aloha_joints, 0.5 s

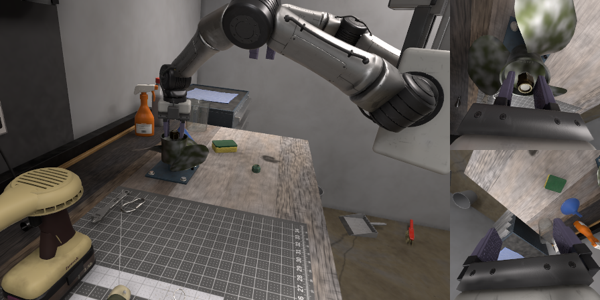R joints 116 -1 -102 49 -63 98 -131, 613 22 379, 0 0 -100, 0 100 0, 94. L joints -54 139 17 79 133 -56 146, 570 464 141, 0 0 -100, -65 -76 1, 36. Torso joints 380. Camera -118 933 438, 64 -66 -38, -69 -72 9
[-0.945, 2.420, 0.300, 1.386, 2.314, -0.970, 2.549, 0.38, 2.016, -0.010, -1.779, 0.855, -1.099, 1.710, -2.291, 1.00, 0.380]

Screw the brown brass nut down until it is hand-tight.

[-0.945, 2.420, 0.300, 1.386, 2.313, -0.970, 2.548, 0.23, 2.016, -0.010, -1.779, 0.855, -1.099, 1.710, -2.291, 1.00, 0.380]
